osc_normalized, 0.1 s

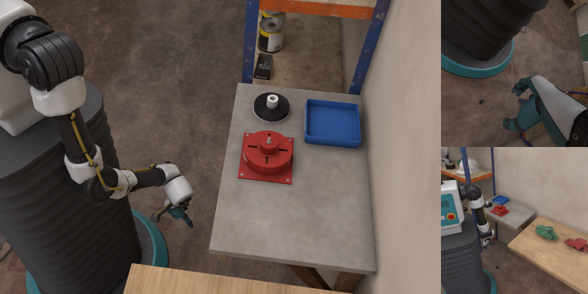R 226 -284 540, 13 -38 -91, 15 92 -36, 61, tips 15 9 124, 23 85 126, 6 84 126, -10 40 66, -21 39 59. Base. Camera -319 -879 1884, 50 40 -77, 64 -77 1

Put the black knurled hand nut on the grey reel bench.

[0.003, 0.004, -0.052, 0.000, 0.000, 0.000, -0.26, 0.000, 0.000, 0.000, 0.000, 0.000, 0.000, 0.000, 0.000, 0.000, 0.000, 0.000, 0.000, 0.000, 0.000, 0.000, 0.000, 0.000, 0.000]
